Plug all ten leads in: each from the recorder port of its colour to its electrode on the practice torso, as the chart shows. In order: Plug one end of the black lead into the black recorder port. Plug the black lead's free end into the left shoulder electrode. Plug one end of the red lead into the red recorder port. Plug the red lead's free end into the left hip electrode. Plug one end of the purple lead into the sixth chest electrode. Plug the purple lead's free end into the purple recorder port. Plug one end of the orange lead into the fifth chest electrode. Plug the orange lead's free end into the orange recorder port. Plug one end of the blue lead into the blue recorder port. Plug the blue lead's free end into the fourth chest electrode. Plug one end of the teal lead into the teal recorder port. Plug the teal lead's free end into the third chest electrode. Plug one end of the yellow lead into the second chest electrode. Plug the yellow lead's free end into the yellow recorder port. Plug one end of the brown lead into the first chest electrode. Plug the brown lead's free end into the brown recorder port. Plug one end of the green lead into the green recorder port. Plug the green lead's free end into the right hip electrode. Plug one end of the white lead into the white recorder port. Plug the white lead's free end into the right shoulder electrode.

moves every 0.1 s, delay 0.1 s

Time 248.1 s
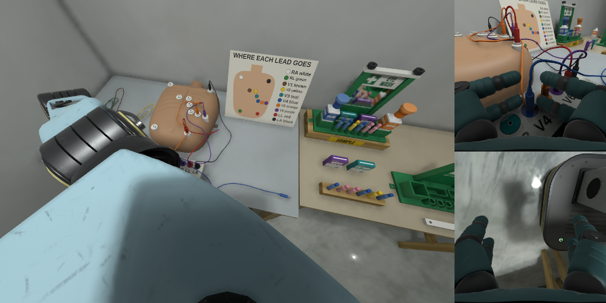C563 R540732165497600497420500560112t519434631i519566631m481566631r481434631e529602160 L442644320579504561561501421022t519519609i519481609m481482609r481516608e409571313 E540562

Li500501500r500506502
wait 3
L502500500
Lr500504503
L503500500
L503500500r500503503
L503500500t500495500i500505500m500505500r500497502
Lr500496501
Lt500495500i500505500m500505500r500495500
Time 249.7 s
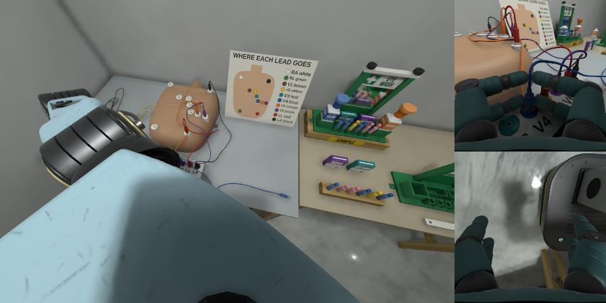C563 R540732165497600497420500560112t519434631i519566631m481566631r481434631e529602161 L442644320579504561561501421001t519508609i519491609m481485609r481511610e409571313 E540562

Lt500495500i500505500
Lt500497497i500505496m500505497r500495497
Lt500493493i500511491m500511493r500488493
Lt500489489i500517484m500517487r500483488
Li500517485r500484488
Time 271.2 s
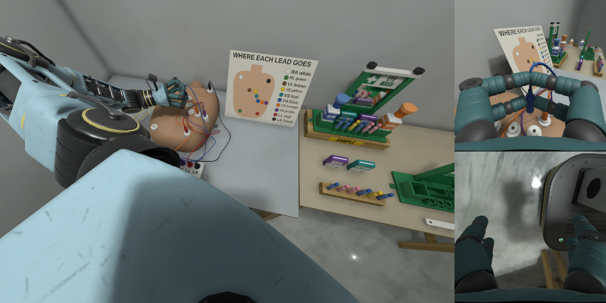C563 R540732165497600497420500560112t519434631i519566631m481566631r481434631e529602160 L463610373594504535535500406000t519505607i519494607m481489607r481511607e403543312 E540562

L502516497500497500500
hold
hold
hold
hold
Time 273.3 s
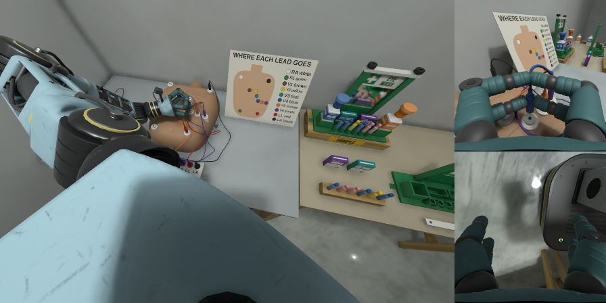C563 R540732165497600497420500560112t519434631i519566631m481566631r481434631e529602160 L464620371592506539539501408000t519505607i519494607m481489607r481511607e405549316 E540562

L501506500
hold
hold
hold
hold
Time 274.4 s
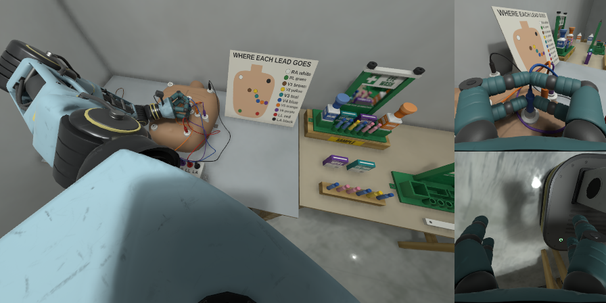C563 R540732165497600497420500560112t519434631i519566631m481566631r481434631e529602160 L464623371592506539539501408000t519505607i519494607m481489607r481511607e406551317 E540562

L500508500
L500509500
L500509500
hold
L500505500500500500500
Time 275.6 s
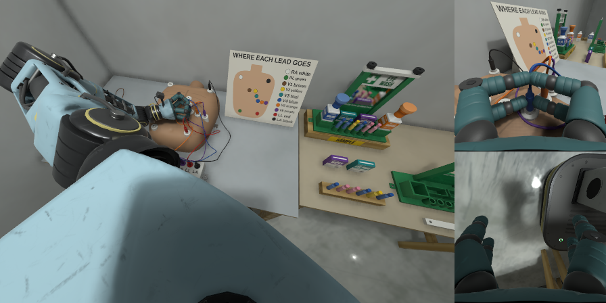C563 R540732165497600497420500560112t519434631i519566631m481566631r481434631e529602161 L463625372592507539539501408000t519505607i519494608m481489607r481510607e407552318 E540562

L496499498t500513502i500487502m500493502r500508502
L491498495m500494502r500507502
L487495493t500502500i500496500m500497501r500503501
L485489492m500499500
L488474494r500499500
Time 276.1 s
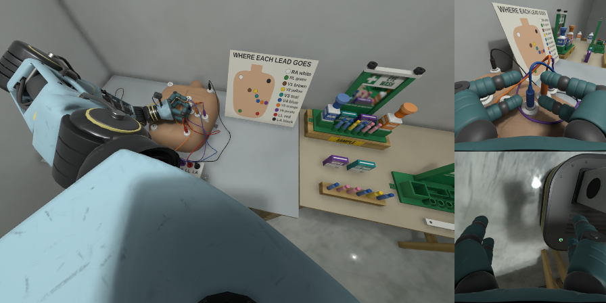C563 R540732165497600496420500560112t519434631i519566631m481566631r481434631e529602160 L461624370592507539539501408022t519519609i519481609m481482609r481519609e406551317 E540562

L492458496
L497445498
L497441497e484460468
L490454491499501499500e487469471
L481472484e491478477
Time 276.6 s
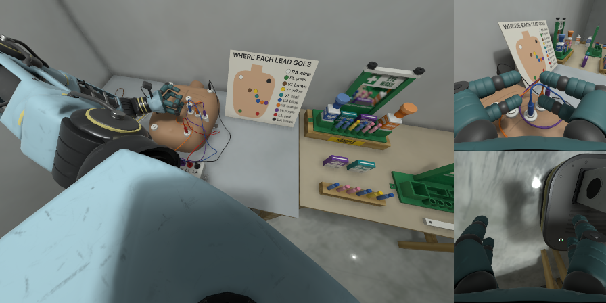C563 R540732165497600497420500560112t519434631i519566631m481566631r481434631e529602160 L458609369592507539539501408020t519518609i519482609m481482609r481518609e401539309 E540562

L472496478
L468512475
L474522479
L482524486
L492520493500500500500
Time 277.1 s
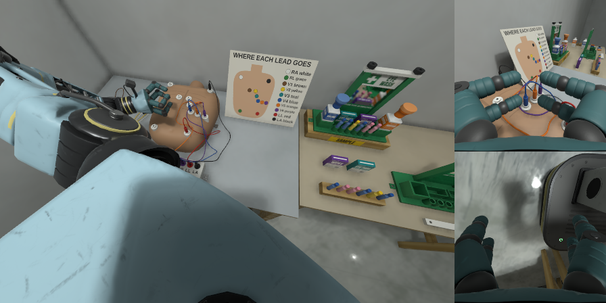C563 R540732165497600497420500560112t519434631i519566631m481566631r481434631e529602160 L448606362592507539539500408020t519518609i519482609m481482609r481518609e399535304 E540562

L497515497
hold
hold
hold
hold
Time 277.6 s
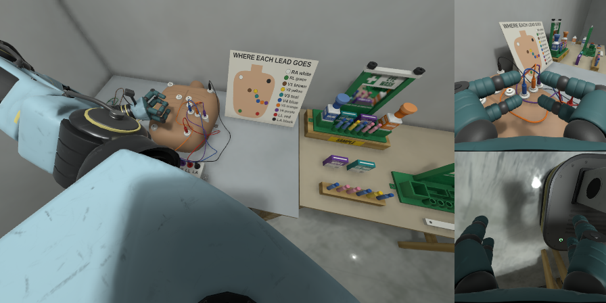C563 R540732165497600497420500560112t519434631i519566631m481566631r481434631e529602160 L446612360592506539539500408020t519518609i519482609m481482609r481518609e400539307 E540562

hold
B501503506
B501508517
B502514529
L499501501 B503520540
B504525551
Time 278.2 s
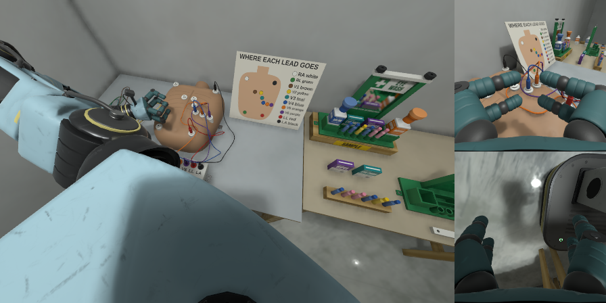C563 R539732166497600497420499560112t519434631i519566631m481566631r481434631e528602161 L445612360592507539539500408020t519518609i519482609m481482609r481518609e399539308 E540562

B504530561
B504534568
B504537574
B504538578
B504539581
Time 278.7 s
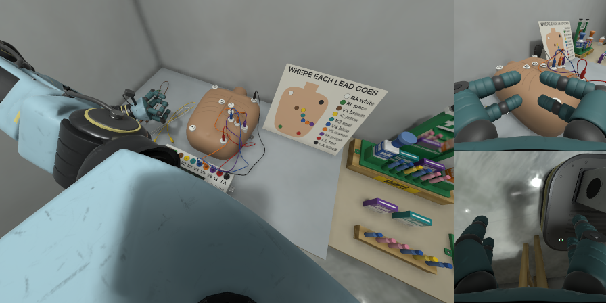C563 R540732165497600497420500560112t519434631i519566631m481566631r481434631e528602160 L445612360592507539539500408020t519518609i519482609m481482609r481518609e400539307 E540562

B504540581
B504539579
B504537576
B504535571
B504531563
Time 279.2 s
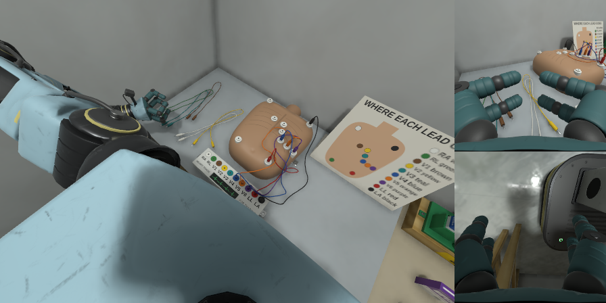C563 R540732165497600496420500560112t519434631i519566631m481566631r481434631e529602160 L446612360592507539539500408020t519518609i519482609m481482609r481518609e400539307 E540562

B503526554
B503521544
B502516533
B502510521
B501505509
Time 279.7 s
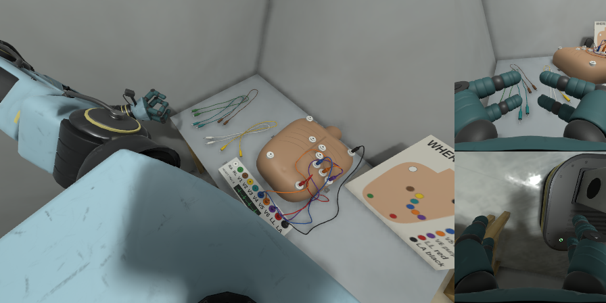C563 R540732165497600496420500560112t519434631i519566631m481566631r481434631e530602160 L446612360592507539539500408020t519518609i519482609m481482609r481518609e401539307 E540562

hold
hold
hold
hold
hold
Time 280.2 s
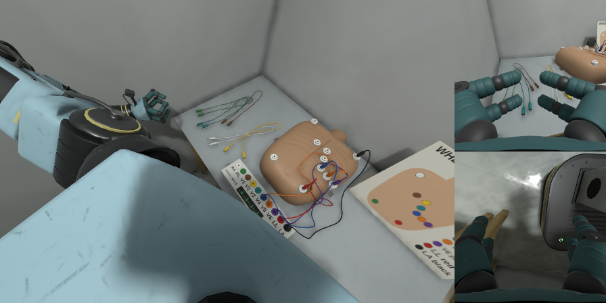C563 R540732165497600497420500560112t519434631i519566631m481566631r481434631e529602160 L446612360592507539539500408020t519518609i519482609m481482609r481518609e400539307 E540562

E492500
E469500
E436500
E402500
E377500
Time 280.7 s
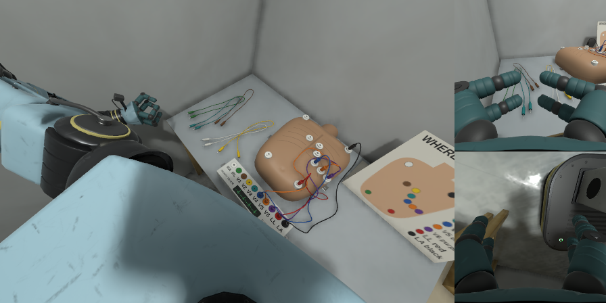C563 R546732169497600496414500552112t519434631i519566631m481566631r481434631e536602163 L433612354588507548548500412020t519518609i519482609m481482609r481518609e393539297 E534562

E367500
E374500
E397500
E432500
hold
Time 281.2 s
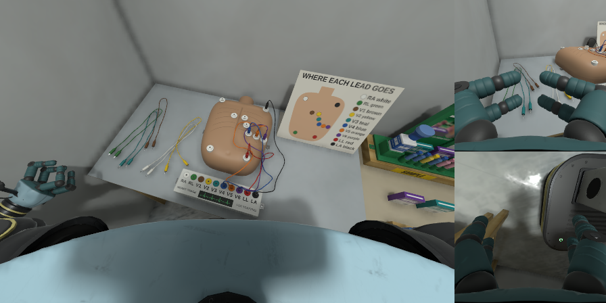C563 R574732209500600496400500491112t519434631i519566631m481566631r481434631e569602198 L373612290542507590591500458020t519518609i519482609m481482609r481518609e375539220 E498562

hold
hold
hold
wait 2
L501499501495500502500t500504500i500497500m500496500r500504500
L501498501490500503500t500508502i500492502m500492502r500509502
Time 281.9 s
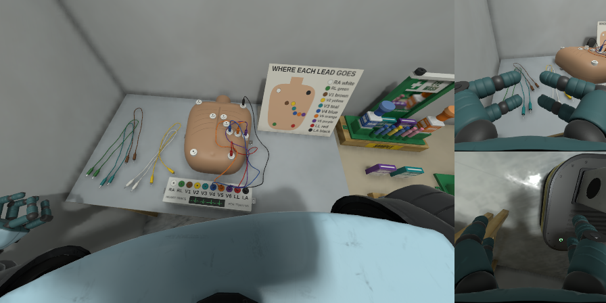C563 R576732218501600496402500478112t519434631i519566631m481566631r481434631e573602207 L367612273531507595595500469020t519518609i519482609m481482609r481518609e377539204 E491562

L502498502481500506500
L503497506474499508500
L506496517469496509500
L510496528467490509500r500501500
L512496534470483507500
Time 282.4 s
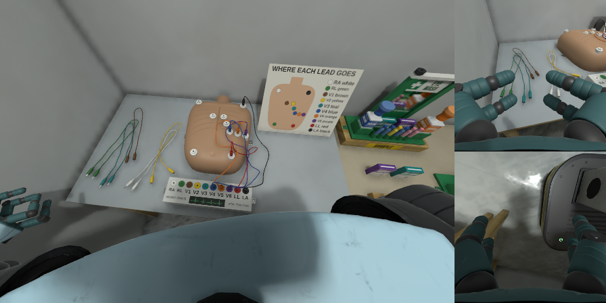C563 R576732218501600496402500478112t519434631i519566631m481566631r481434631e573602207 L368612275528531591596499471036t519526611i519474611m481474611r481526611e381529201 E491562

L514496535473476506500
L513497531477473503500
L513498527479473501500
L513498524478475499500
L513498525476478498500
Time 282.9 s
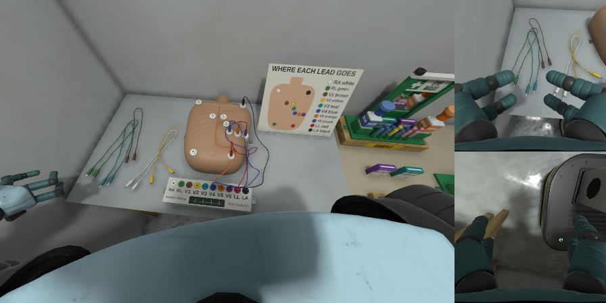C563 R576732218501600496402500478112t519434631i519566631m481566631r481434631e573602206 L371612287500562578600500499036t519526611i519474611m481474611r481527611e386521196 E491562

L511499528472485497500
L510502531469494497500
L510511531467507497500
L511521530467518497500
L511534526468526498500
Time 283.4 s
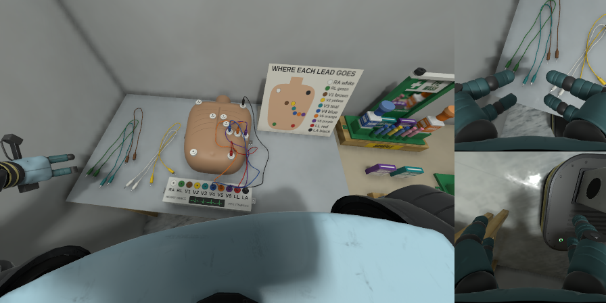C563 R576732218501600496402500478112t519434631i519566631m481566631r481434631e573602207 L374613298490586551599501517036t519526611i519474611m481474611r481527611e380530203 E491562

L509545522470530499500
L508558516473528501500
L506565511476523502500
L504564505481515503500
L503558502486508504500
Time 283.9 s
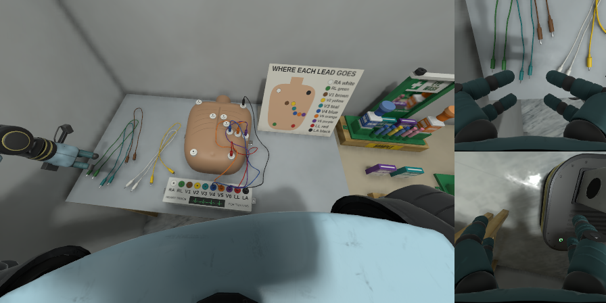C563 R576732218501600495402500478112t519434631i519566631m481566631r481434631e573602206 L377631305503599515598500481036t519526611i519474611m481474611r481527611e373552224 E491562

L501544500
L500531499496501503500
L500518499498501502500
hold
hold
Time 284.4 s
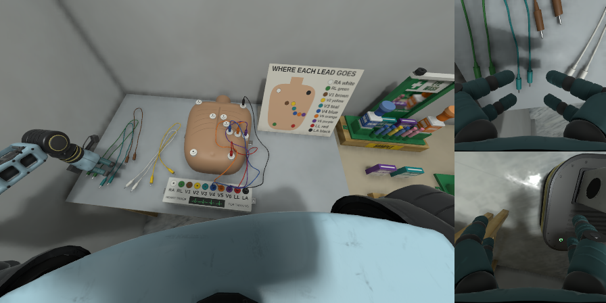C563 R576732218501600495402500478112t519434631i519566631m481566631r481434631e573602206 L378648305501600502597499474036t519526611i519474611m481474611r481527611e375564233 E491562

hold
hold
L502508499t500498498i500502498m500502498r500498498
L504518498501499501500t500497499i500505498m500505498r500495498
L506536498t500498498i500502498m500502498r500498498
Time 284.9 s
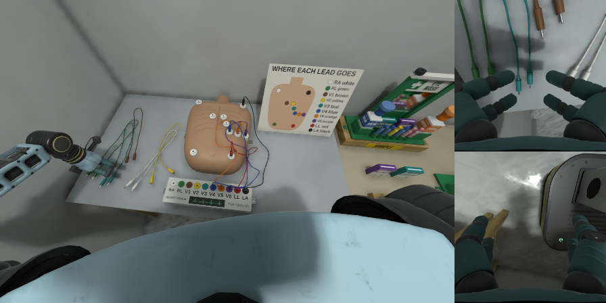C563 R576732218501600495402500478112t519434631i519566631m481566631r481434631e573602206 L378650305501600502596500474035t519525610i519475610m481475610r481526610e376565234 E491562

L506548499500498500500t500496498i500506497m500506497r500493497
L503544500500499500500t500500499i500499500m500499500r500501500
L499531501t500501500
L496517501r500503501
L495510501
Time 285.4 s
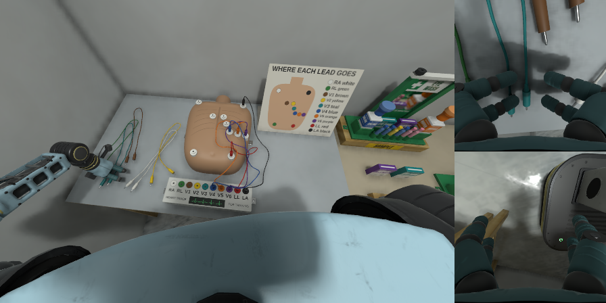C563 R576732218501600495402500478112t519434631i519566631m481566631r481434631e573602206 L379664305501600501597500475030t519523609i519477609m481477609r481523609e379572237 E491562

L497508500
L498508500
hold
L500505500
Lt500495500i500505500m500504501r500495501
